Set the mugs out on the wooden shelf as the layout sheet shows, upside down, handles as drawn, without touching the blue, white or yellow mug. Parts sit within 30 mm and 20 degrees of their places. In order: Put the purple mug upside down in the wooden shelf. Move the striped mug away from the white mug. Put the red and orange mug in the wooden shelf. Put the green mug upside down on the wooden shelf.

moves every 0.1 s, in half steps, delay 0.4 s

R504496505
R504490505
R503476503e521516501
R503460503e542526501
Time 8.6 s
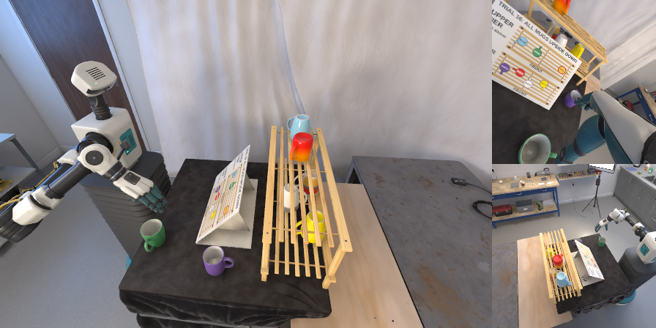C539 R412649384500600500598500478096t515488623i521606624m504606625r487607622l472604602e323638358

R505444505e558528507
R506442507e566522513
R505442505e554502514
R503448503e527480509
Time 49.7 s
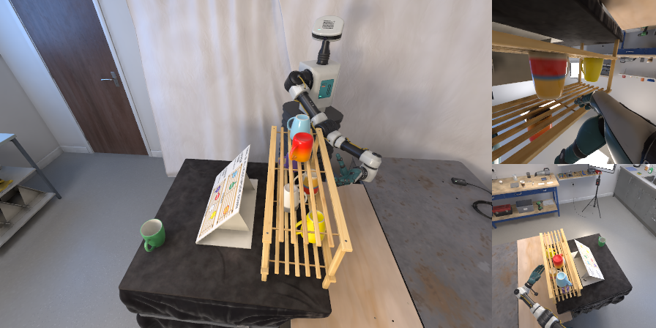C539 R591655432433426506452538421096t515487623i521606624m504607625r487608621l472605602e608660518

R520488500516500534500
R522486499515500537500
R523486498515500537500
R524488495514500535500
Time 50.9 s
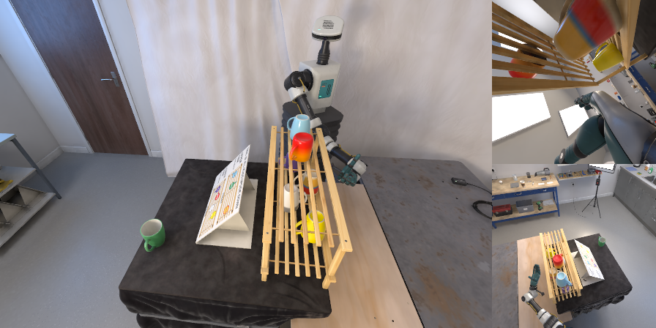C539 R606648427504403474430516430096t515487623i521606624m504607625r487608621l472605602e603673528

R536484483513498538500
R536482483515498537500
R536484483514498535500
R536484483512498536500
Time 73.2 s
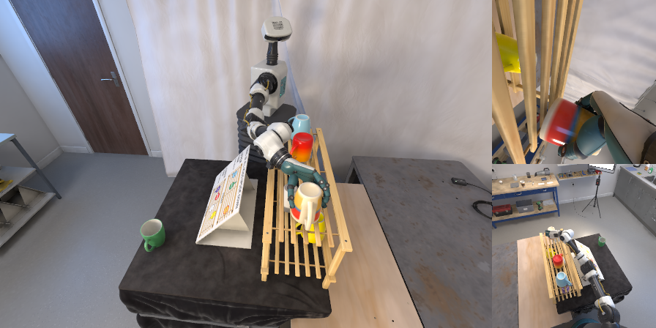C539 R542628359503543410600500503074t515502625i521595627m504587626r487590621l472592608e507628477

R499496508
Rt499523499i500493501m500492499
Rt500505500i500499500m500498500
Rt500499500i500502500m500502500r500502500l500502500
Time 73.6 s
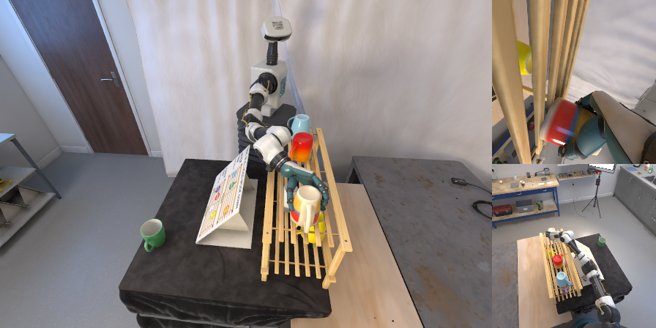C539 R542631359502542409600500503074t515502625i521595627m504587626r487590621l472592608e505629478

Rt500497500i500504499m500504500r500504500l500504499
Rt500494500i500509497m500509500r500509500l500507497
Rt500487498i499518492m500520499r500513499l500511494
Ri500520491m500516499l500508496
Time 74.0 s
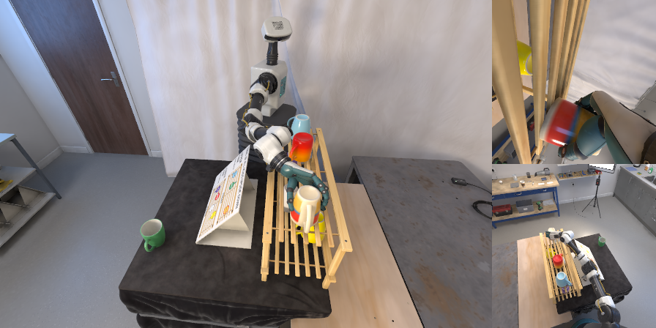C539 R542631359502543410600500503075t515500624i521594627m504587626r487590621l472592608e505629478

Rt500495498i500510495r500508499l500505497
Ri501502498l500504498
Ri500498501r500503500
R501490509i500499500
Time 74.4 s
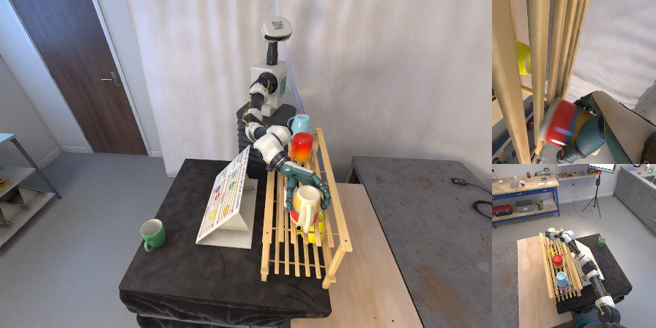C539 R542630360502542409600500503093t515492624i521601626m504599626r487600621l472600605e505628478

R500470513
R500446519498498499500
R504430527498496499500
R511422533500490500500
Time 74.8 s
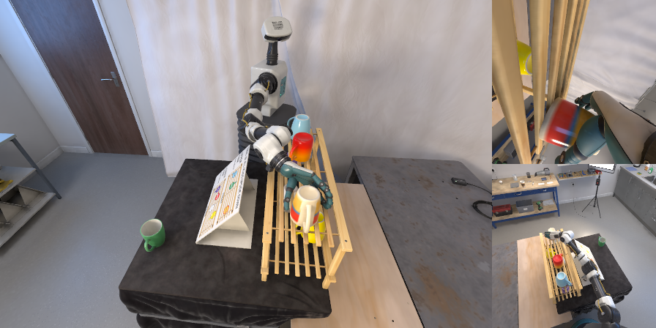C539 R542631359502542409600500503096t515487622i521607624m504607625r487608620l472605602e506628478

R521420547502482501500
R533430561502474501500
R543444575502468501500
R552458581504464501500
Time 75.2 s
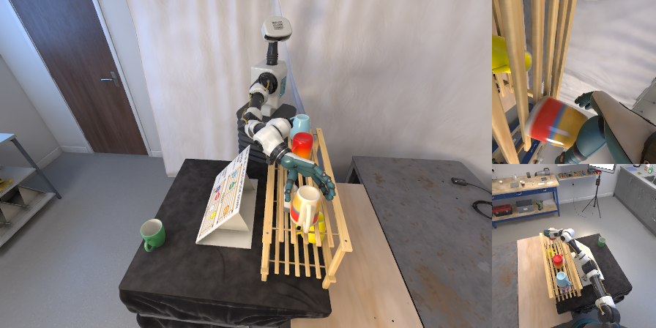C539 R543622362504542409600500504096t515487622i521607623m504607625r487609621l472606601e505626477

R557474585503462503500
R561482586503462505500
R559484586503462503500
R551484577504466501500
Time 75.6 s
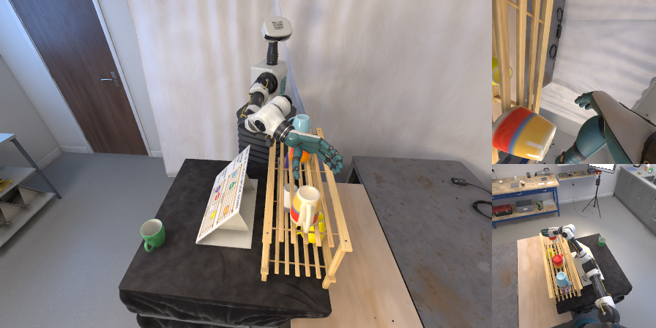C539 R550607373519543412598500522096t515487622i521607623m504607625r487609621l472606601e504622477

R529490547502480501500
hold
hold
hold
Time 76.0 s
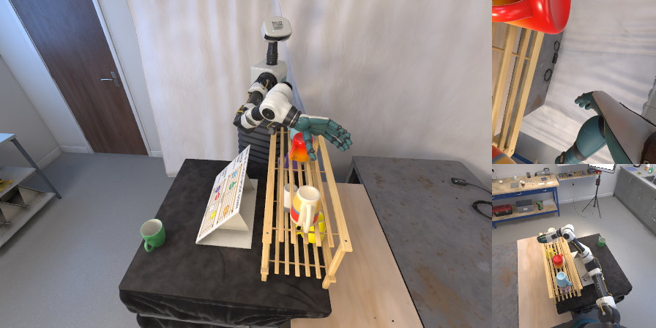C539 R563603390541545421588502547096t515487622i521607623m504608625r487609621l472606601e500621478

R501498504
hold
B503503494
B509509482
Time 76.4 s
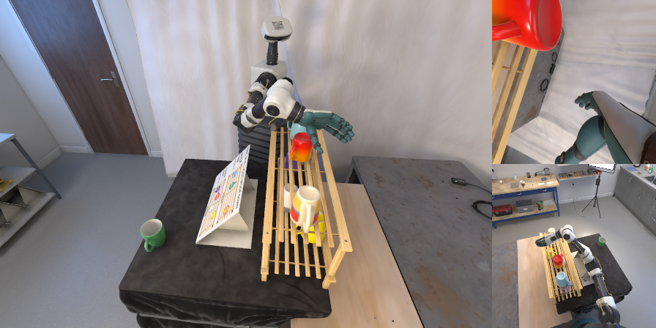C539 R567602396547546425584502554096t515487622i521607623m504608625r487609621l472606601e499620478

R505496506500500500500 B516516466
B524523452
R511496507 B530528441
B534531434
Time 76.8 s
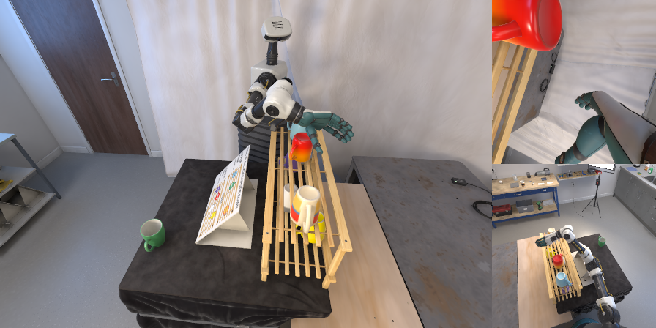C539 R566602396547546425584502554096t515487622i521607623m504608625r487609621l472606601e499620479

B535532431
B534532432
B531529439
B527525447
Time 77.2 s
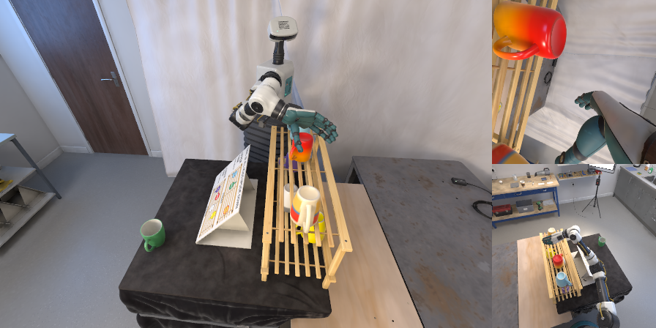C539 R551602398537546419591502542096t515487622i521607623m504608625r487609621l472606601e496621488

B520518461
B512511476
B505505489
B505506488
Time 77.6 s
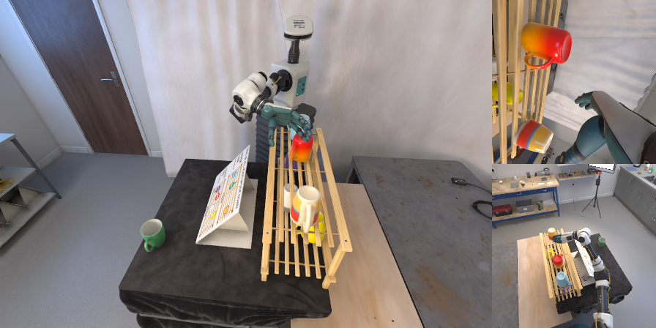C539 R531602404520546414597502523096t515487622i521607623m504608625r487609621l472606601e495620503

B512512475
B520519459
B526525447
B532530437
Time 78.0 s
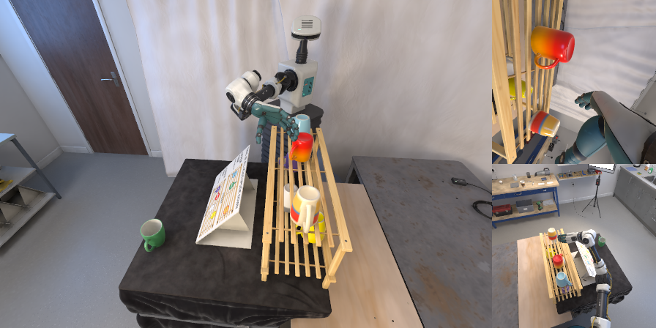C539 R523602406512546412599502515096t515487622i521607623m504608625r487609621l472606601e495620510

B535532432
B535532432
B533530435
B528526442
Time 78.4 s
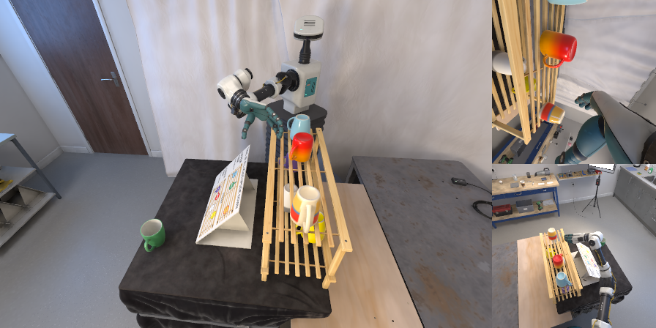C539 R510602414502546411600502503096t515487622i521607623m504608625r487609621l472606601e495621518

B523521453
B516515467
B507507485
hold
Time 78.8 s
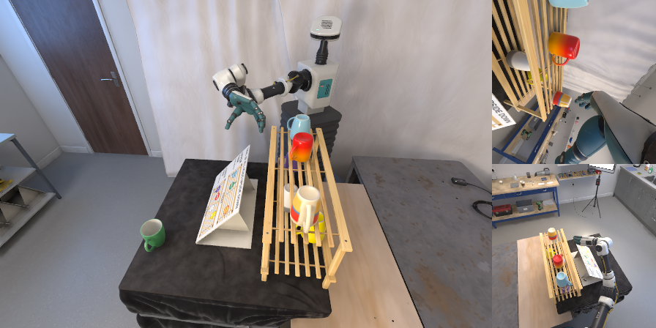C539 R495602427484546413599502483096t515487622i521607623m504608625r487609621l472606601e500620533

hold
hold
hold
hold
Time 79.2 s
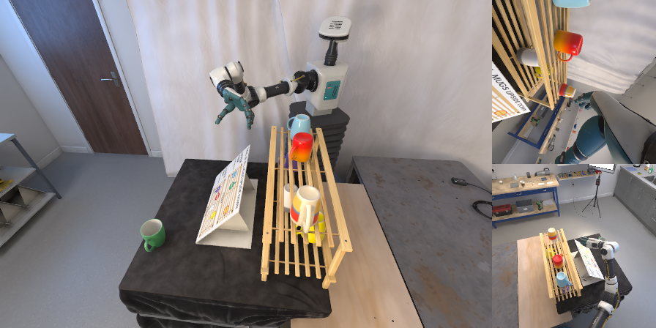C539 R487602434475546415596502473096t515487622i521607623m504608625r487609621l472606601e503620540

hold
hold
hold
R544500504503486498500i500499501m500499501r500498501l500499501
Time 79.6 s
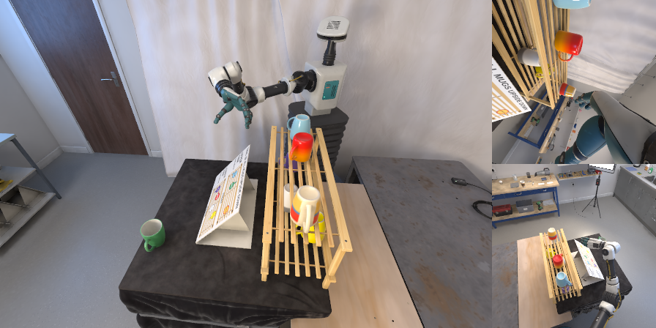C539 R486602435476546415596501473096t515487622i521607623m504608625r487609621l472606601e503620540

R588504503505472497500t500501500i501500500m500499500
R610504501505466497500t500508502i500496501m500497500
R609506500503468498500t500501501i500498501m500499500
R609504502501468497500i500502499
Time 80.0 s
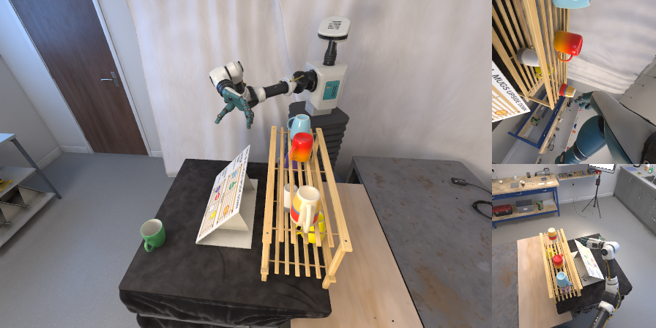C539 R486602435475546415596502473096t515487622i521607623m504608625r487609621l472606601e503620540

R605506504499466498500
R603506508497466499500i500503499
R604508510496468498500
R605508512496468498500
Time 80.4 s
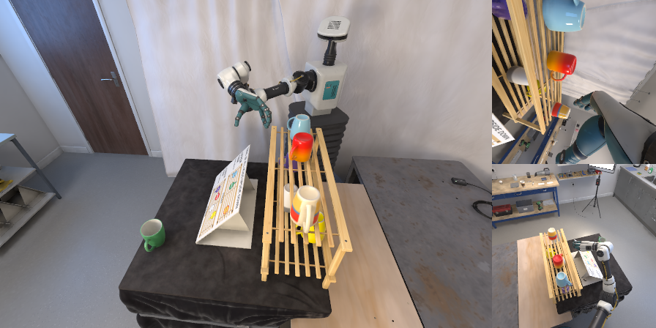C539 R507603435495549413600500494096t515491623i521602626m504605625r487607622l472604602e505623537

R604510517495468499500
R598516520493468500500
R586522523492472498500
R554514516493484497500
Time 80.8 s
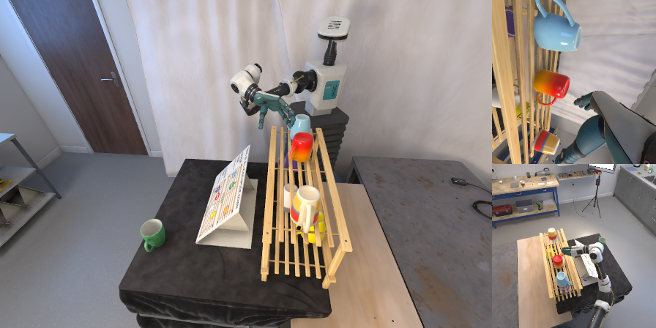C539 R530605436516548414598500518096t515488623i521604625m504606625r487607622l472604602e507627533

hold
hold
R501498502
hold
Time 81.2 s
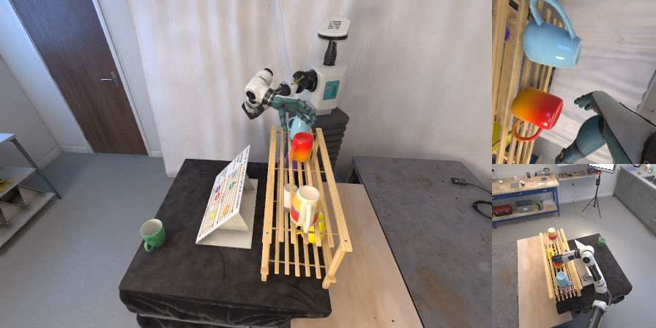C539 R551609440535543417592500539096t515488623i521605624m504606625r487607622l472604602e510632532

hold
hold
hold
hold
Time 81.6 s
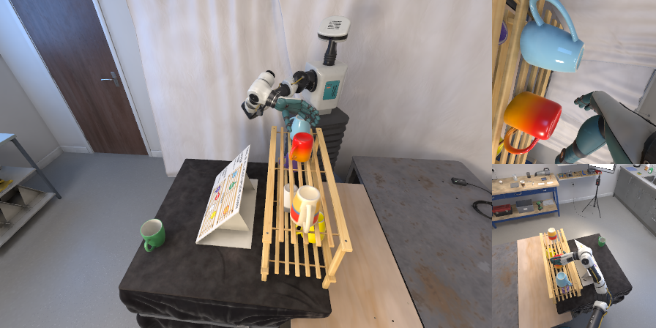C539 R553610441537542417591500541096t515488623i521605624m504606625r487607622l472604602e509632533

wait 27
R503540498500498500500
R505580492
R504586491
R505566492501500502500
R506548494
R509534495
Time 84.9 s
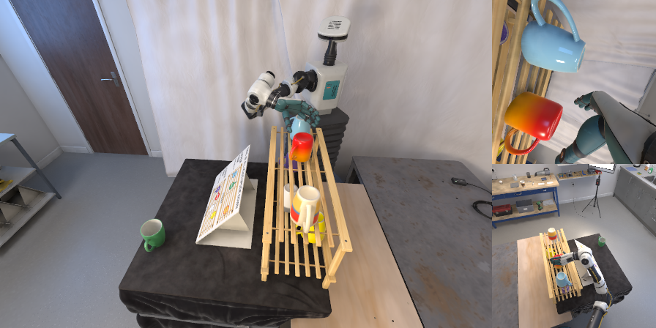C539 R553613440538542418591500542096t515488623i521605624m504606625r487607622l472604602e508632534

R505516497
hold
hold
hold
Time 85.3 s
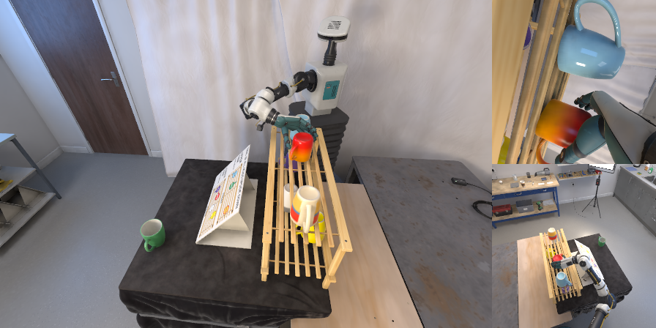C539 R554629438538543418591500542096t515488623i521605624m504606625r487607622l472604602e507635538

R504498502
hold
hold
hold
hold
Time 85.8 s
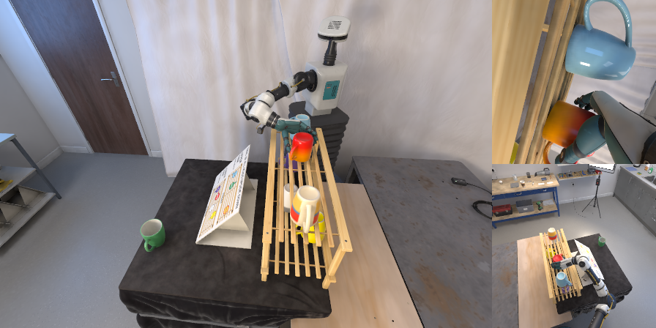C539 R554631438538543418591500542096t515488623i521605624m504606625r487607622l472604602e507636538

R501496502
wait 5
Rt500508501i500496501m500495500r500495500l500496502
Rt500510501i500495501
Rt500508501i500496500m500495500r500495500l500496502
Rt500506500m500495500r500495500l499495503
Rt500506500m500495500r500495500l499495502
Rt500505500m500495500r500495500l500496502
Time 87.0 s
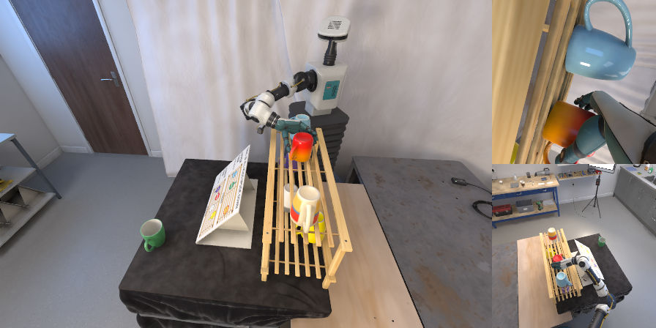C539 R554631438538543418591500542096t515490623i521603625m504605625r487605622l473602603e507636538

Rt500501500m500495500r500495500l500495502
Ri500508498m500495500r500495500l500492501
Rm500495500r500495500l500494501
Rm500495500r500495500l500501500
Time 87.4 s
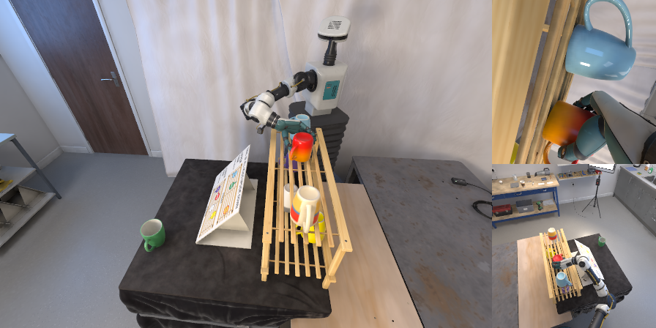C539 R554631438538543418591500542081t515501624i521596627m504597625r487598622l472593608e507636538

Rm500495500r500495500
Rt500507501i500498501m500499500r500502500l500504499
Rt501522500i500491502m500495499l500503499
Rt502535497i500484503m500491499
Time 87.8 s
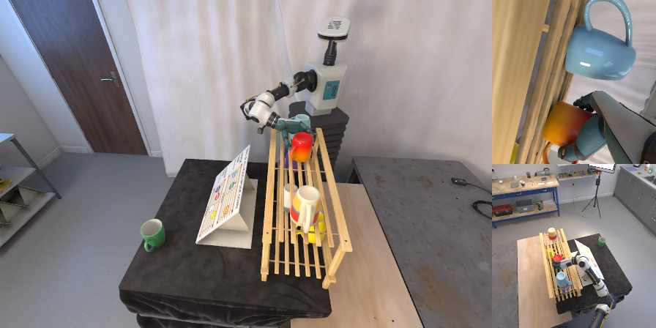C539 R554631438538543418591500542081t515500624i521601626m504591625r488591621l472587609e507636538

R504494502t502537495i500484503m500487499r500498500
R507480503499500498500t502535494i500487501m500481498r500492500l501497501
R505460504
R502440503t499534494i499486501
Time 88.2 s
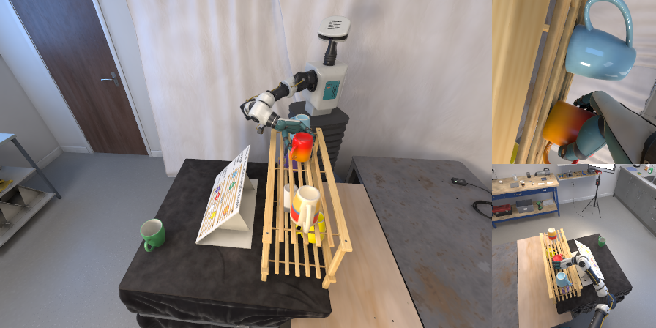C539 R554631438538543418591500542077t515503625i521599626m504591625r487591622l472592608e507636538

R502430503t497534494r501493500
R504448502
R504476502t496534494i500487502
hold
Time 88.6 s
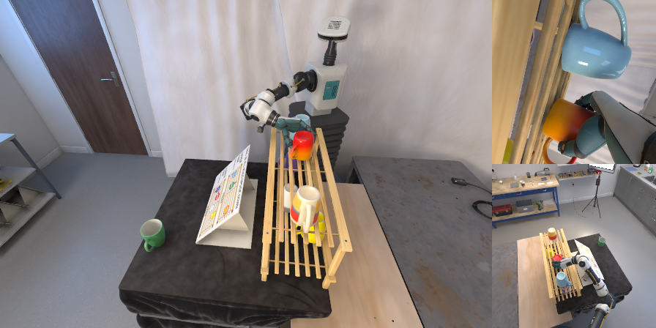C539 R554628438538542418591500542071t519507625i521594627m504592625r487591621l472592608e507636537

Rt495534494
hold
R502494503t494535494m501482498
R489486493496504500500
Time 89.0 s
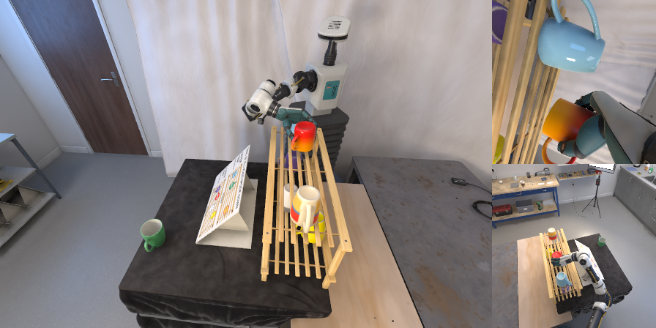C539 R554619438538542418591500542071t519507625i520594627m504592625r487590621l472591609e510635533

R459470471491512501500
R434458453488518500500
R424454448488520500500
R424456448490522499500
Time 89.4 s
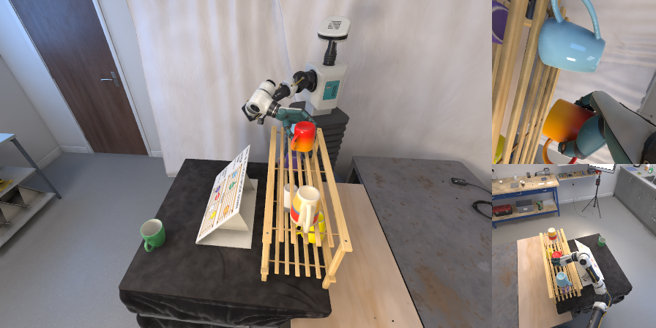C539 R554619438538542418591500542071t517507625i520594627m504592625r487590621l472591608e510635533

R426454446491524496500
R429454444491524493500t495535494i501488501
R433452442493526492500
R443448436496530489500
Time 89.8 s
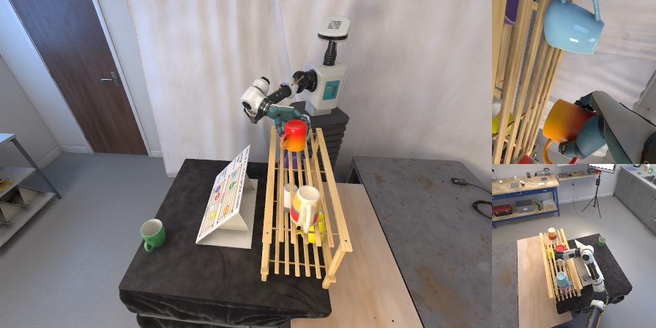C539 R541612429529536411595502532071t517506625i520594628m504592625r487590621l473592608e513634527

R456442431496532486500
R475436427496532481500
R493430430496534481500
R507422433493534481500
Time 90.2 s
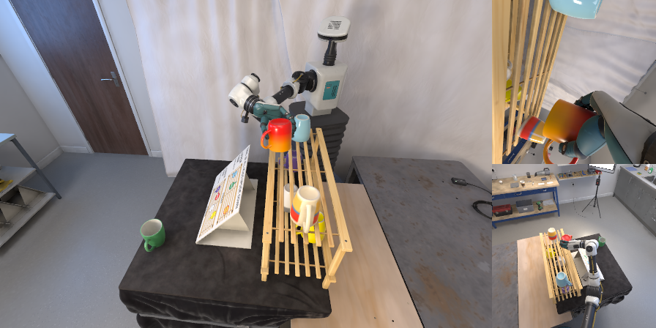C539 R525603416515531406599499515071t516506625i521593627m504592625r488590621l473592608e521628517

R514416442489532481500
R520414451488532479500
R519412458485532479500
R522412466483528480500
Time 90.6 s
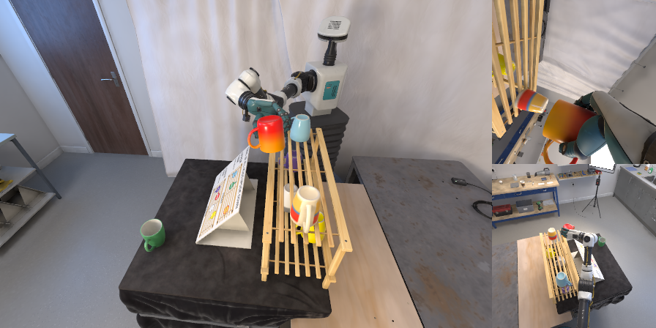C539 R517591400497528404599486493071t516506625i521593627m504592625r488590621l473592608e533614506

R524412474482526478500
R534412479483526475500
R548416483486524473500
R571426486493518474500
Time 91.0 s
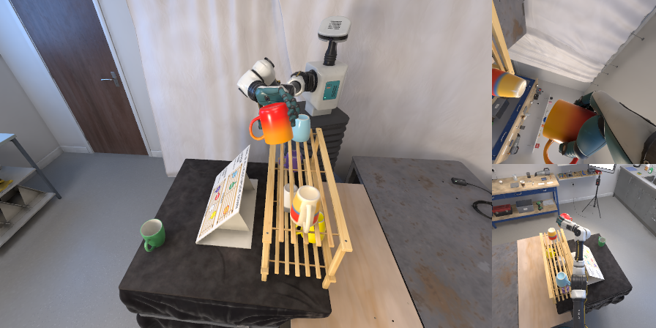C539 R519575387480523405592471473071t515506625i521593627m504592625r488590621l473592608e544601501

R592448489502512476500t496536494m501483498l499499501
R604476491512508481500
R606504495521506488500i499490501l499497501
R604520498524508493500
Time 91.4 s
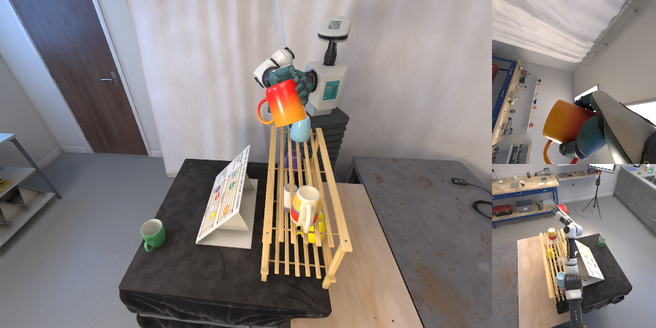C539 R525558381466519408579452462071t515506625i521593627m504592625r488590621l473592608e553592500

R600536503527510495500
R597544507526514496500
R597546510524518497500
R596550512521522499500l501499500
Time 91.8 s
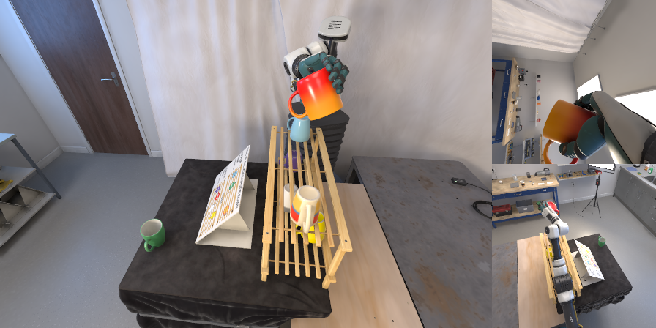C539 R545554378464531412569445452071t515506625i521592627m505592625r488590621l472591609e567587498

R595548518516526500500
R594550521511528498500
R592552524505528497500
R588558526502528496500
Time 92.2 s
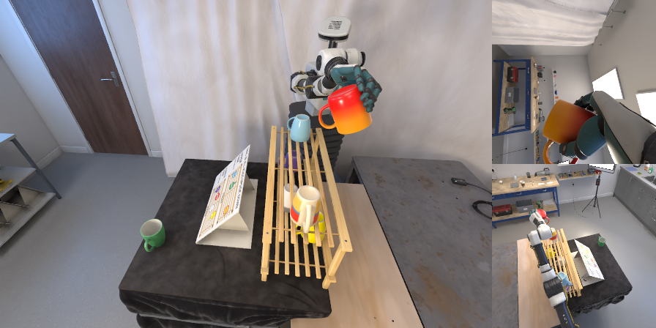C539 R565564378457548424561454436071t515506625i521592627m505591625r488590621l471591609e581592496

R585562528501526497500
R577566531499526498500
R569574533499526498500
R557580533500526500500
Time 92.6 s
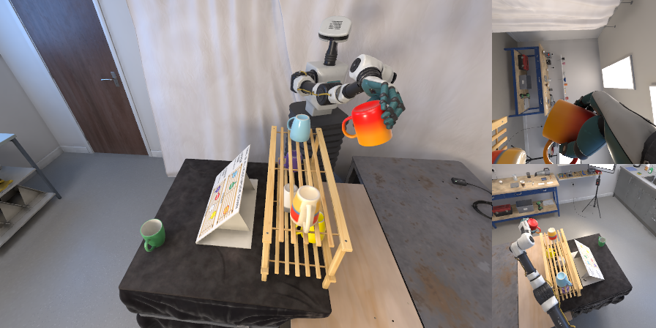C539 R584576382445555438547459422071t515506625i521592627m505591625r488590621l472591609e596601496

R547584535503524501500
R536590537503524501500
R523592538505524501500
R514594538509524504500
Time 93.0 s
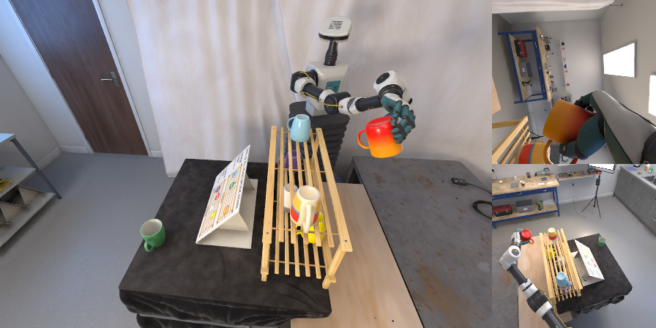C539 R599591388435557449530458414071t515506625i521592627m505591625r488590621l472591609e608614499

R503594540512524504500
R497592542515524505500
R491592543516524504500l502500500
R487590545517524506500
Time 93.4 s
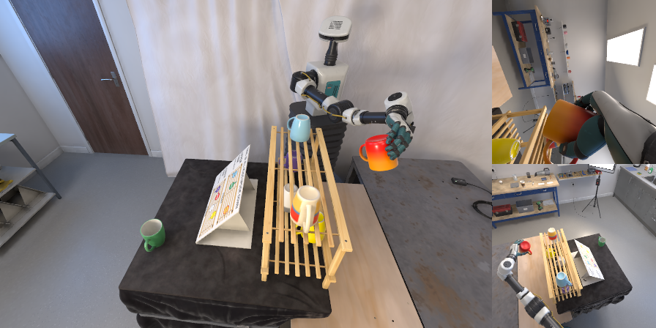C539 R607611395428558462515460410071t515506625i521592627m505591625r488590621l471591609e614626502

R482588548519524508500
R478586553521524508500
R476582554521524508500t497536494l501497501
R476580557521524508500
